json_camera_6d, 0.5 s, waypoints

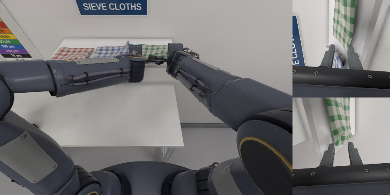R 107 -189 589, 0 -43 90, 0 -90 -43, 29. L -39 -190 592, 0 -46 89, 0 89 46, 28. Base. Head 0 52. Camera 748, 0 -61 -79
{"right": {"position": [0.107, -0.189, 0.589], "rotation": [-1.000, -0.001, -0.002, 0.002, -0.903, -0.429], "gripper": 0.029}, "left": {"position": [-0.039, -0.190, 0.592], "rotation": [1.000, -0.002, 0.000, 0.002, 0.888, 0.461], "gripper": 0.028}, "base": [0.000, 0.000, 0.000], "head": [0.001, 0.909]}

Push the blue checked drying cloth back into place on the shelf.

{"right": {"position": [0.125, -0.179, 0.551], "rotation": [-1.000, -0.001, -0.003, 0.001, -0.988, -0.158], "gripper": 0.033}, "left": {"position": [-0.054, -0.178, 0.557], "rotation": [1.000, -0.002, 0.000, 0.002, 0.966, 0.258], "gripper": 0.032}, "base": [0.000, -0.001, 0.000], "head": [0.000, 0.909]}
